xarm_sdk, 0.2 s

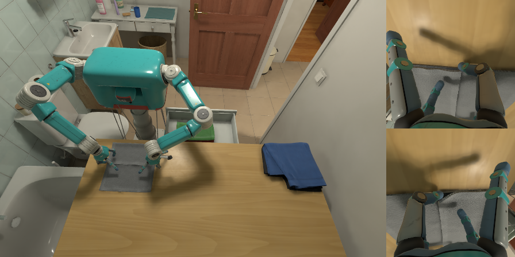R 428 -79 871, -12 12 -98, -70 69 17, 42, tips 0 -27 123, 92 0 112, 0 28 123, -94 0 110. L 436 180 868, -12 -12 -99, 69 70 -17, 42, tips 0 28 123, 96 0 109, 0 -28 123, -96 0 108. Base. Camera 884 376 1881, -57 2 -82, -3 100 4
right.set_servo_cartesian([427.8, -79.4, 871.4, 170.0, 0.0, -134.7])
right.set_gripper_position(283)
right.move_thumb(0.0, -27.5, 123.3)
right.move_index(92.2, 0.0, 112.1)
right.move_middle(0.0, 28.0, 123.2)
right.move_ring(-94.0, 0.0, 110.5)
left.set_servo_cartesian([435.8, 179.5, 867.7, -170.1, 0.2, 135.2])
left.set_gripper_position(286)
left.move_thumb(0.0, 27.7, 123.2)
left.move_index(96.0, 0.0, 108.8)
left.move_middle(0.0, -28.1, 123.0)
left.move_ring(-96.4, 0.0, 108.4)
base.move(0.0, 0.0, 0.0)

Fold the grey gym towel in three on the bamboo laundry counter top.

right.set_servo_cartesian([431.2, -83.6, 892.1, 170.2, 0.2, -135.0])
right.set_gripper_position(282)
right.move_index(96.2, 0.0, 108.1)
right.move_middle(0.0, 28.4, 123.4)
right.move_ring(-96.7, 0.0, 107.9)
left.set_servo_cartesian([440.1, 184.0, 889.4, -170.4, -0.1, 135.8])
left.set_gripper_position(287)
left.move_thumb(0.0, 27.6, 123.5)
left.move_index(95.8, 0.0, 109.0)
left.move_middle(0.0, -28.4, 123.4)
left.move_ring(-96.6, 0.0, 108.1)
base.move(0.2, 0.0, 0.0)
